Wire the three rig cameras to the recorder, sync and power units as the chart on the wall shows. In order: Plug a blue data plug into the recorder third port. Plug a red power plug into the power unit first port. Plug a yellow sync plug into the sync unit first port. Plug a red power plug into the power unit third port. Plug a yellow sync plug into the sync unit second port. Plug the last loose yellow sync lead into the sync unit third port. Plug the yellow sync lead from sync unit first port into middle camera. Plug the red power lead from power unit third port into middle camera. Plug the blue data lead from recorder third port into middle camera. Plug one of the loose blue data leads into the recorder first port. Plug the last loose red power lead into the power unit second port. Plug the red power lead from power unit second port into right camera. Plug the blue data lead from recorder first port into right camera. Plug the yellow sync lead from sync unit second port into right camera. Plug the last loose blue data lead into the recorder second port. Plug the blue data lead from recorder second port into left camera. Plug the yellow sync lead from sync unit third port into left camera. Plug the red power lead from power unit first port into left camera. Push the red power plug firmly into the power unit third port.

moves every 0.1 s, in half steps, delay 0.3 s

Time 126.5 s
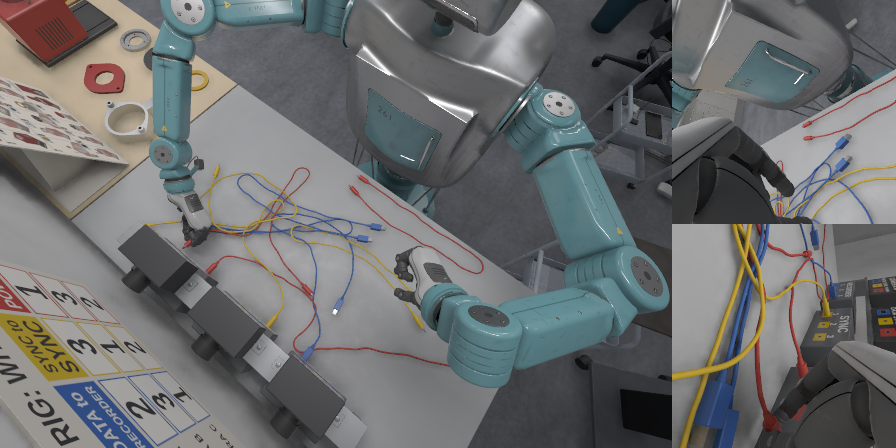C568 R411691313458580457573501432000t515536624i516557625m507544564e428607402 L528637278469595502494500400012t515472624i515434626m506457574e601612272

hold
R495498497
hold
hold
R492498494503494504500
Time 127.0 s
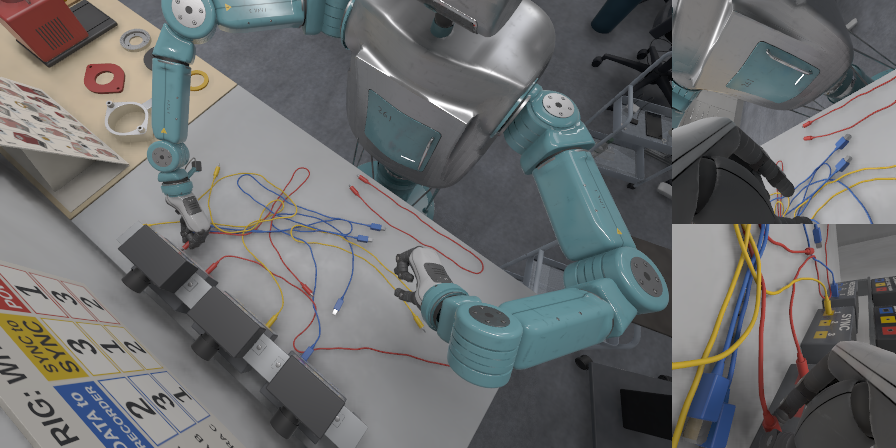C568 R410691312458580457574503433000t515536624i516557625m507544564e428607401 L528637278469595502494500400012t515472624i515434626m506457574e601612272

R488498492506488507500t506529487m500501499e507498481
R490498493506490507500e504502486
hold
hold
hold
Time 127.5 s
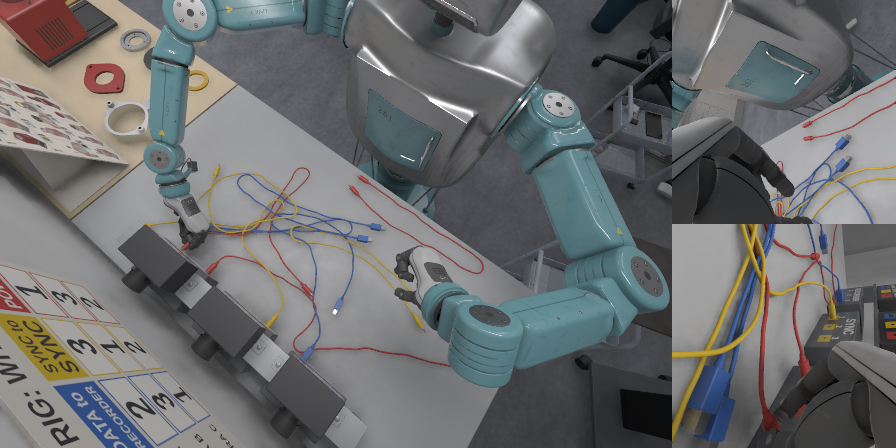C568 R410691312459580456578506437000t517536624i516557625m507545563e429607399 L529637278469595502494500400012t515472624i515434626m506457574e601612272

R488500492502496505500
R485498489506494507500
R485498489504496506500t502529486
hold
hold
